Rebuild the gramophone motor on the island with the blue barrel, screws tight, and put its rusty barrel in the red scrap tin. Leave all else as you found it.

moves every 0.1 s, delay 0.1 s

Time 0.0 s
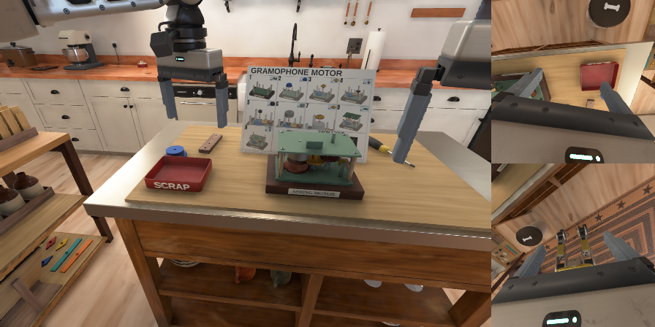C531 R558535297500600500591500458110e600491239 L477544357500600500409500542110e424500309 E525531

hold
E494508
E482525
E472540
E473539
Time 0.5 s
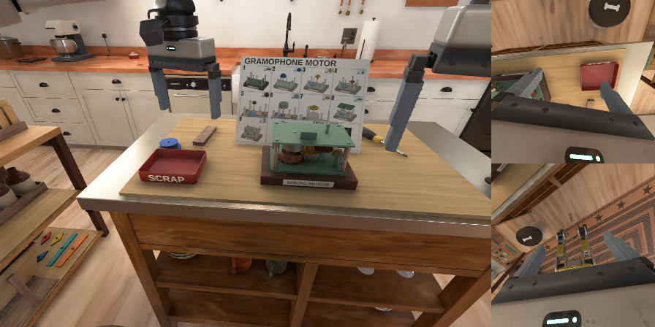C537 R553532301500600500593500464110e598489247 L468541356500600500407500536110e418498304 E521537

hold
hold
hold
hold
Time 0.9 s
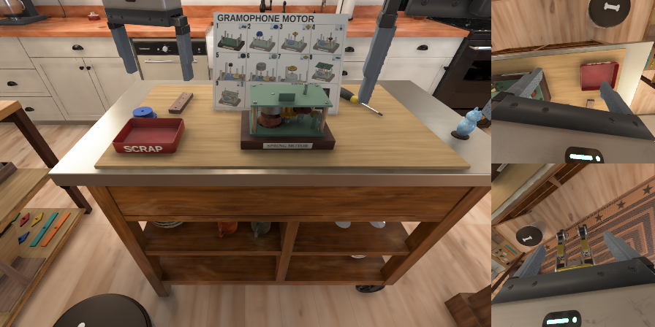C541 R549531304500600500595500468110e597487251 L462540354500600500405500531110e415496301 E518541

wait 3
R500498500 L500498500
R500492500e500492500 L500492500e500492500
R500483500e500483500 L500483500e500483500
R500476500e500478500 L500476500e500477500
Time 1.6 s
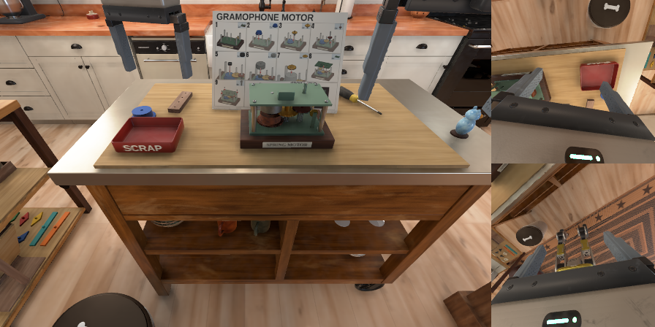C541 R549530304500600500595500468110e597486251 L462540354500600500405500531110e415495301 E518541

R500474500e499477500 L500474500e501476500
R500475500e499477500 L500475500e501477500
R500478500e499478500 L500478500e500478500
R500483500e501480500 L500483500e499480500
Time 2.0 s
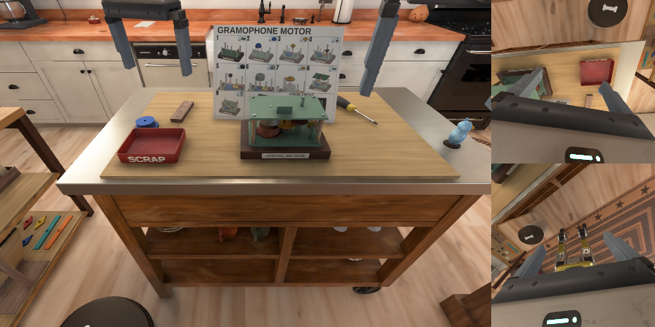C541 R549529304500600500595500468110e597487251 L462538355500600500405500531110e416496301 E518541

R500491500e502486500 L500491500e498486501
hold
hold
hold
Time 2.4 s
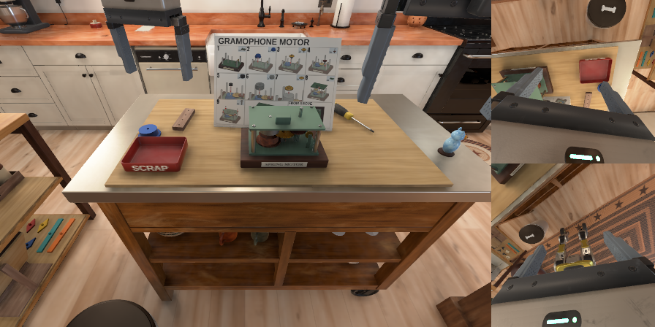C541 R549531304500600500595500468110e598488252 L462541355500600500405500531110e415497301 E518541

hold
hold
L500499500
L498499500
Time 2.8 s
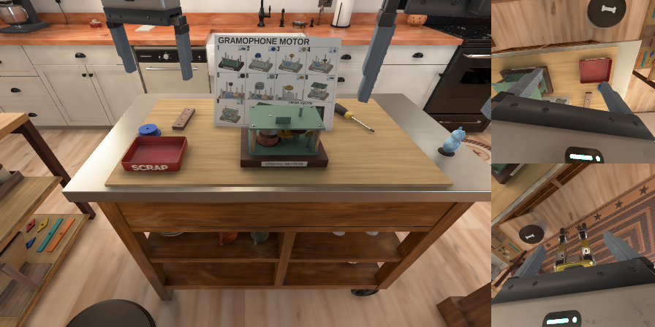C541 R549531304500600500595500468110e598487251 L462540354500600500405500532110e415496301 E518541

L496498499
L493496499501499500500
L491495499
L489494499501499501500e495495492
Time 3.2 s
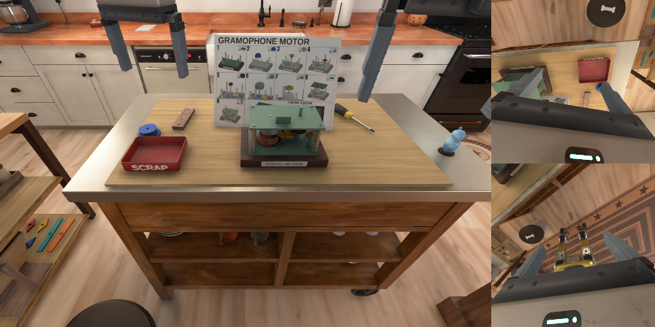C541 R549531304500600500595500468110e598487252 L459539354500600501405500531110e413496300 E518541

L487494498502499501500e494493490
L485493497502499501500e491494489
L482492496502498500500e489495488
L479491496502498500500e488495486
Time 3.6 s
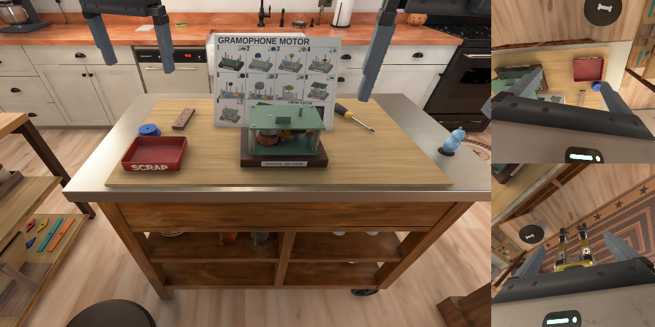C541 R549531304500600500595500469110e598487252 L453536353499600504404498529110e410494295 E518541

L478492494502498500500e487497485
L477492493502498500500e487497484
L476492492502498500500e486498483
L475493491501498499500e485499482
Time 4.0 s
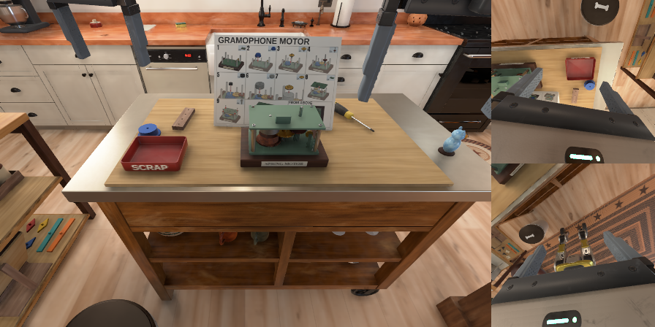C541 R549530304500600500595500468110e597487251 L441532350499600507403497525110e404492288 E518541

L475495489501498498500e484500481
L475496488501498498500e483502480
L475497487501498498500e483504480
L476500486501499497500e483506480
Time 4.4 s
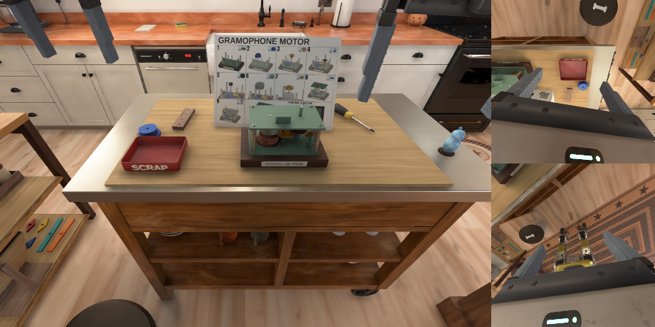C541 R549531304500600500595500468110e598487252 L432530345502600509403500523110e396494279 E518541

L478502486500499496500e483509480
L481505485500500495500e484511481
L484507484500501494500e484513481
L486509484500502494500e484516483
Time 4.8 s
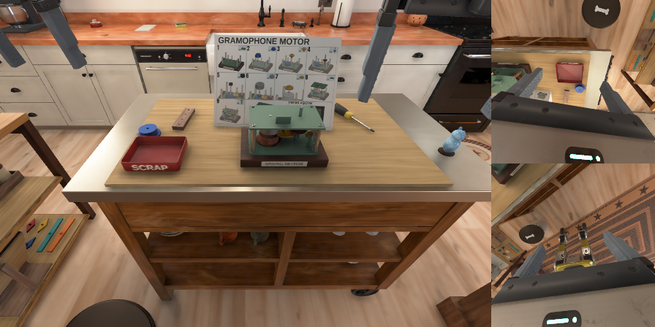C541 R549531304500600500595500468110e598488251 L423533338511599510403509523110e389499271 E518541

L490510485499503494500e485518485
L494512486499504493500e487519487
L498514486499506492500e488521489
L503515487500507492500e489522491
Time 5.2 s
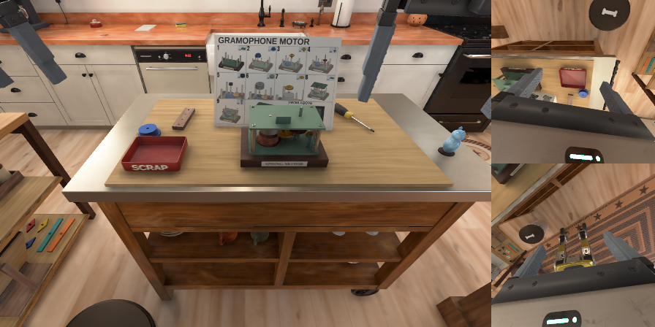C541 R549531304500600500595500468110e597487252 L420538332523597508407520530110e382507265 E518541

L507515488500508492500
L512514489500510492500
L516514489500511493500e494524501
L519512490500512493500e496523505
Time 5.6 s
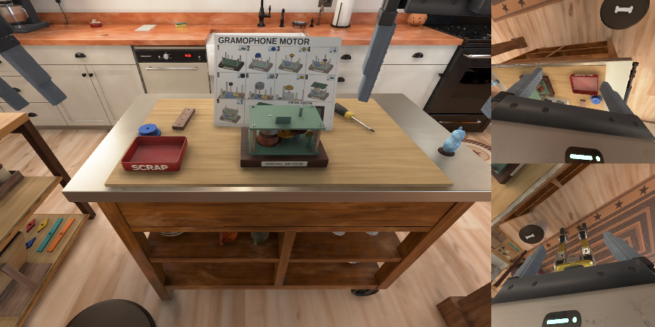C541 R549531304500600500595500468110e598487251 L426544327535594504415530544110e379518263 E518541

L523511491501514493500e497523506
L526509491502515493500e499522510
L528507491502515494500e500520511
L529505490502516495500e502515514
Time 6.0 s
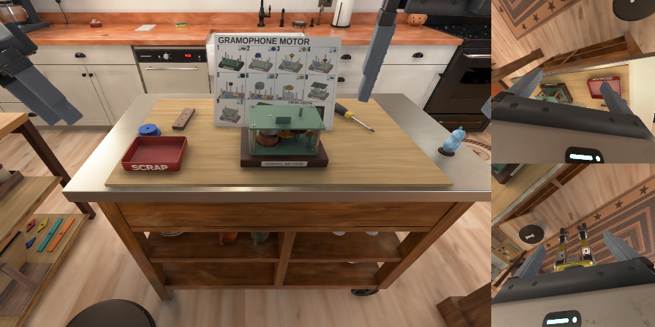C541 R549531304500600500595500468110e598487251 L436548323543590499428535560110e378527267 E518541

L530504489503517496500e503513516
L530501489504518497500
L529500488504518498500
Re500500500 L528499487504518499500e508505519
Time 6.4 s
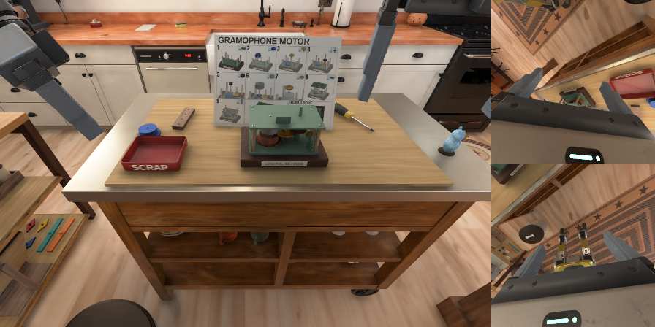C541 R549530304500600500595500468110e597487251 L449548319546589491448534578110e381532275 E518541

L527498487504518500500e509500518
Re500499500 L527497485506519501500e509496519
L524498484506518502500e510495517
Re499500500 L520498485506516503500e509492515
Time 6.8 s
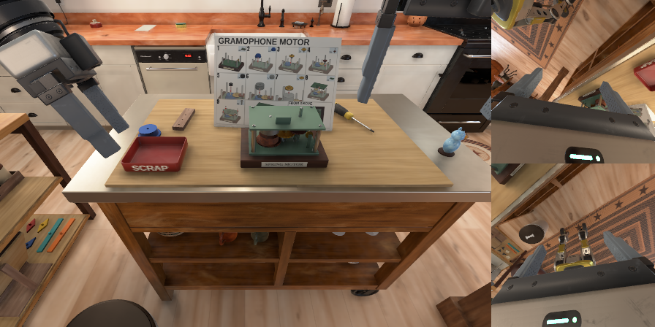C541 R549531304500600500595500468110e597487251 L459548312541590487470527591110e384531282 E518541

L517498486505516504500e509489514
L515498486506515504500e509487512
L513498486506514505500e509488512
L510499487505513505500e509486510
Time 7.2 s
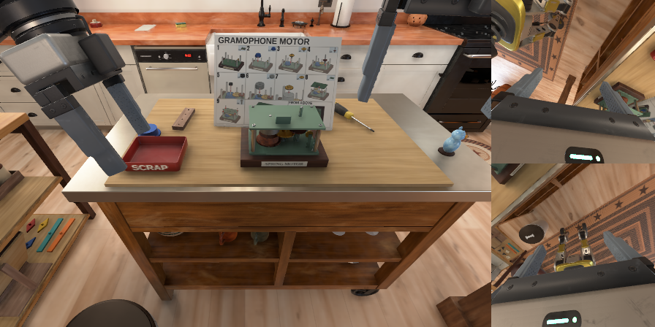C541 R549531304500600500595500468110e597487251 L466547306532594486490517598110e388526288 E518541

L507499488505512506500e508485508
L505500489505511506500e508484506
L503500490505510506500e507484504
L502500491505509506500e506483502
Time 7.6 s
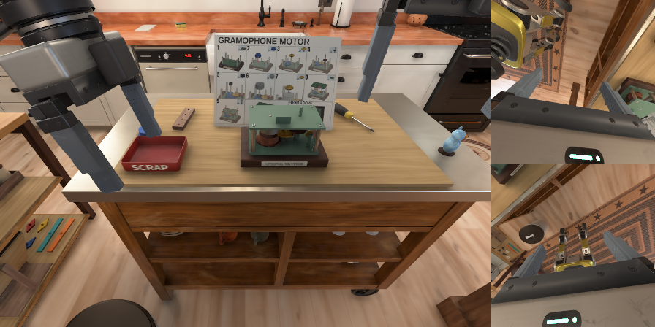C541 R549531304500600500595500468110e597487251 L469547301521597489506510599110e392519291 E518541

L501500492505508507500e506483502
L499501493504507506500e506486501
L498501494504506506500e505487500
L498500495504506506500e504486499
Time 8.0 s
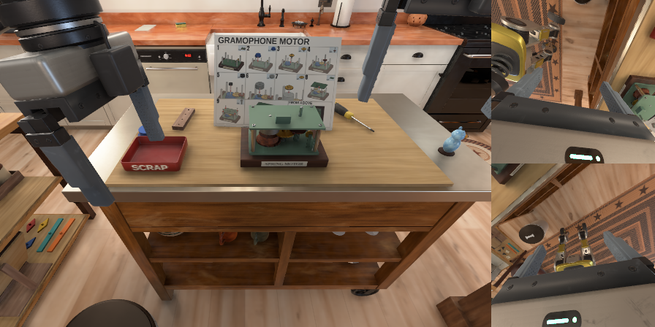C541 R549531304500600500595500468110e597487251 L468547298511599494516504599110e394513291 E518541

L498500496503505505500e504487498
L498500496502504504500e503490498
L497500497502503504500e502491498
L497501497502502504500
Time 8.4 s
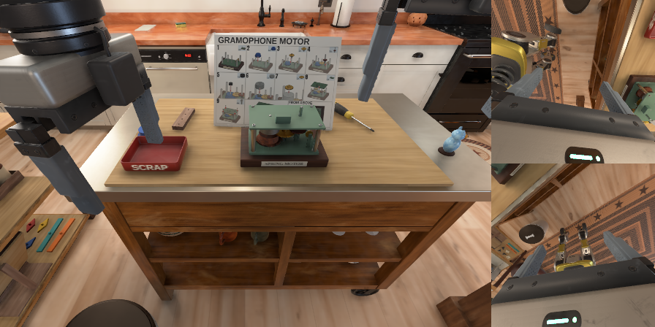C541 R549530304500600500595500468110e597487251 L467547297503600498522501597110e395508291 E518541

L498501498502502503500
L499500499e502495498
L499499499501501501500e500495497
L499500499e500497498
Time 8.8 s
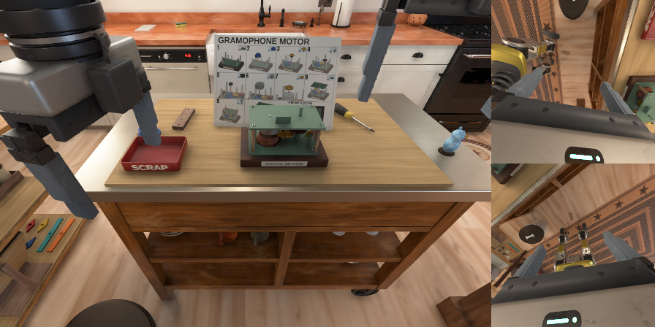C541 R549531304500600500595500468110e597487251 L467547296500600500524500597110e396506290 E518541

hold
hold
hold
B503500505
B512500518
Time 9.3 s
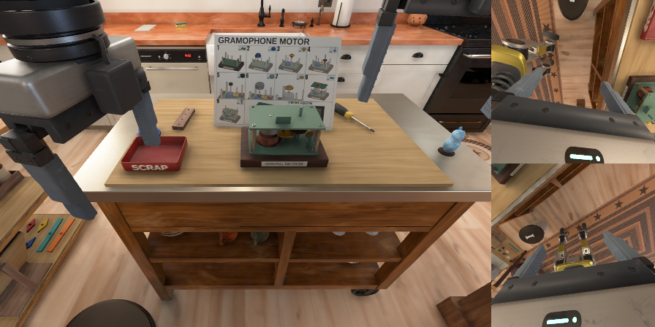C541 R549531304500600500595500468110e597487251 L467547296500600500524500597110e396506290 E518541

B525501535
R499501503 B536502550
L499501503 B543502560
B546502566
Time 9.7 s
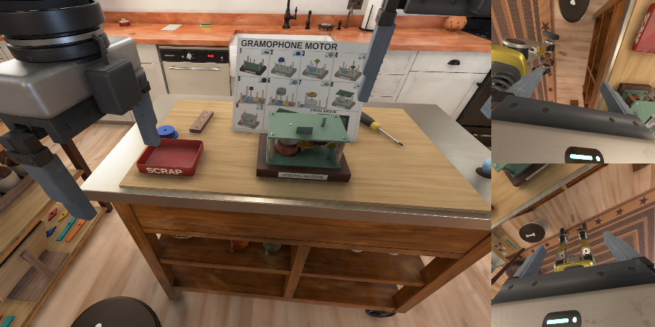C541 R549531304500600500595500468110e597487246 L466548296500600500524500597110e397506290 E518541

R499500500 B546503566
B542503561
B535502550
B525501536
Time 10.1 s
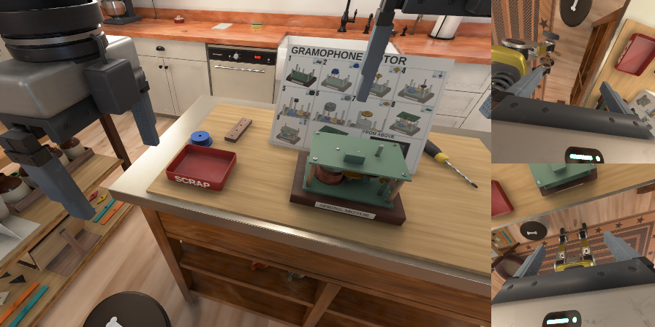C541 R549531304500600499595500468110e597487251 L466548296500600500524500597110e396506289 E518541

R501499497 B513500519
L501499498 B503500503
B500500490
B502500481
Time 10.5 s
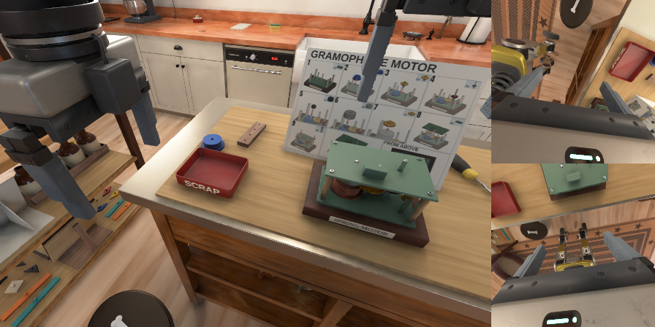C541 R549531304500600500595500468110e597487252 L467547296500600500524500597110e396506290 E518541

R501500501 B505500473
B507500466
R501500500 L501500500 B509500458
R501500499 B510499450
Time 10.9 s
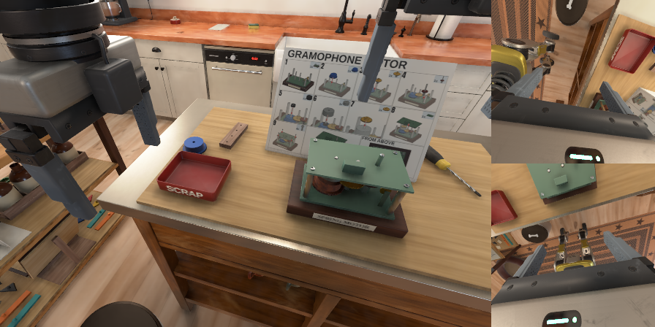C541 R549531304500600500595500468110e597487253 L467547296500600500524500597110e395506287 E518541

B511499443
L501500501 B512499437
B513499432
B514499427
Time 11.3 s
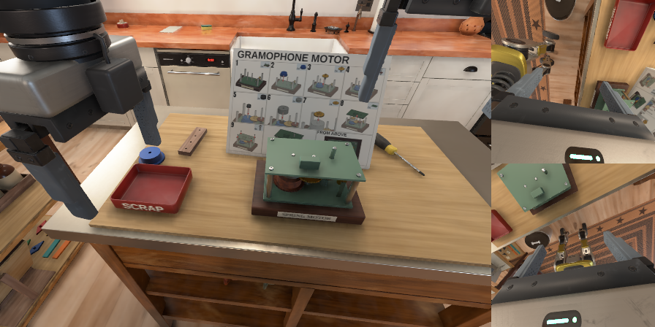C541 R550531304500600500595500468110e598487251 L467547296500600500524500597110e396506290 E518541

R501500500 B515499423
B515499420
L501500500500501500500 B515499419
B515499418
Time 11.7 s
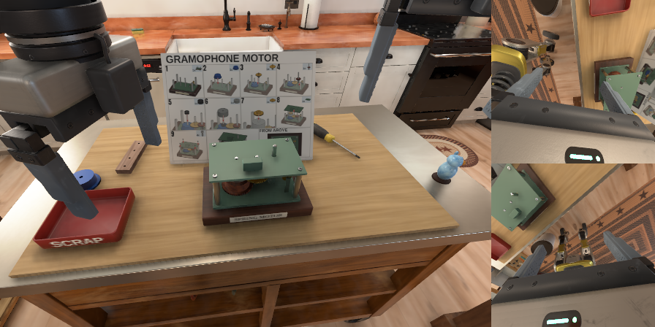C541 R550531304500600500595500468110e598487251 L467547296500600500525500597110e396505290 E518541

B516499417
B516499418
L500500500 B515499420
B514499422
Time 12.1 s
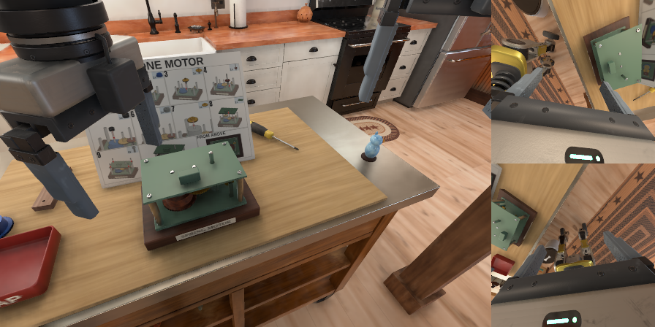C541 R550531304500600500595500468110e598487251 L467547296500600500525500597110e396505290 E518541

B514499426
B514499431
B512499436
B511499441
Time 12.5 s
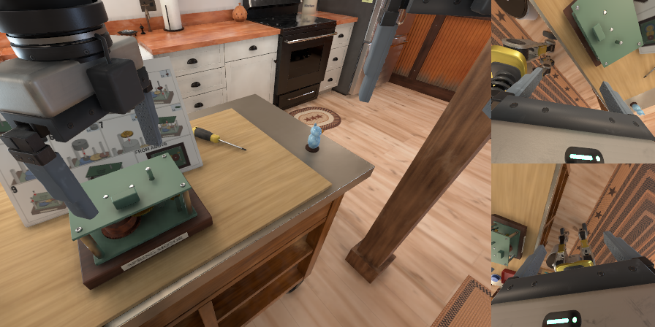C541 R550531304500600500595500468110e598487251 L467547296500600500525500597110e396505290 E518541

L499500499 B510500448
B508500456
B507500464
R499500500 B505500472
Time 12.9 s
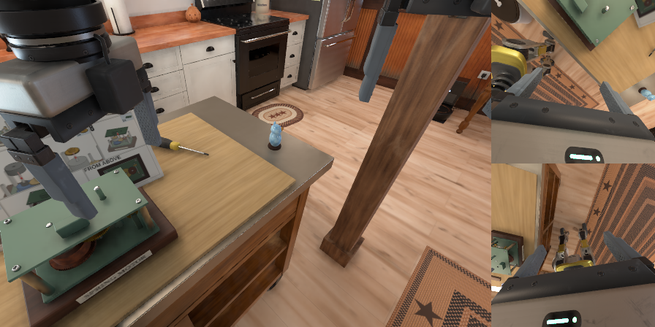C541 R550531304500600500595500468110e598487251 L467548296500600500525500597110e396506290 E518541

R499500500 L500500499 B504500481
L499500499500499500500 B502500489
hold
hold
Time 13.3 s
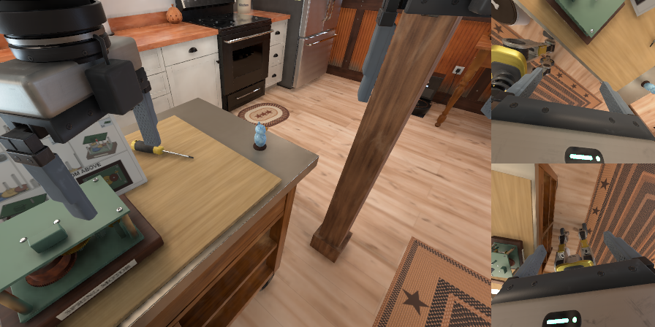C541 R549531304500600500595500468110e597487251 L467548296500600500524500597110e396506290 E518541

hold
hold
hold
L499505512500500501495
L497511526501500503488
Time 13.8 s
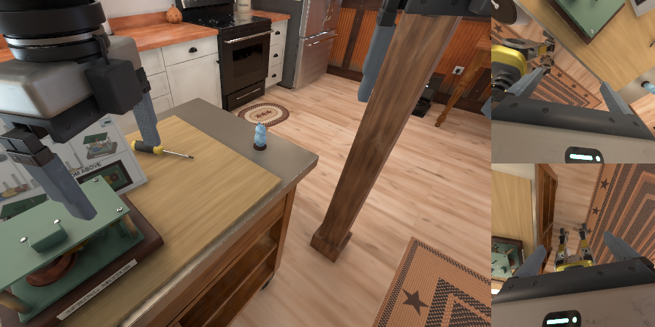C541 R549531304500600500595500468110e597487252 L467548298500600500524500597108e396506291 E518541

L495516538501500504500
L495519545501501505493
L494521548502501505500e509504512
L494521549502501505492e511502512
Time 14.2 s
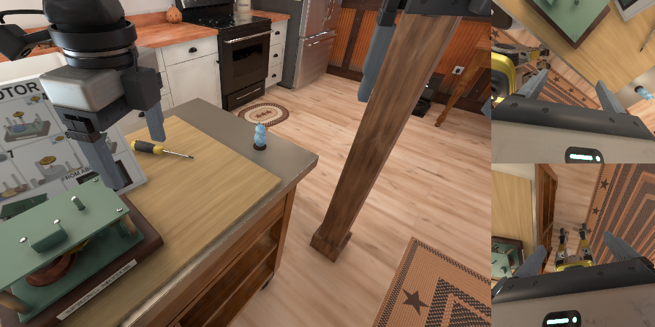C541 R549531304500600500595500468110e598487251 L465555313494600501525501597091e399509295 E518541

L494520549502500505500e512502513
L495520549502500505493e515502515
L495520549503501505500e517503516
L494521549503501505493e519503516
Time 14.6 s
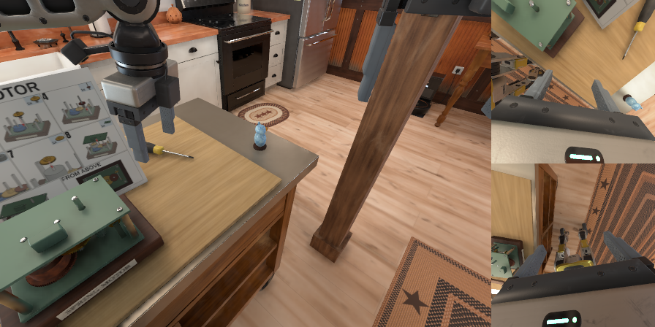C541 R549531304500600500595500469110e597487251 L462565337485599503526501597076e406510302 E518541

L494521549502501505500
L494520549502501505492
L494521549502501505500
L493522549503500505494
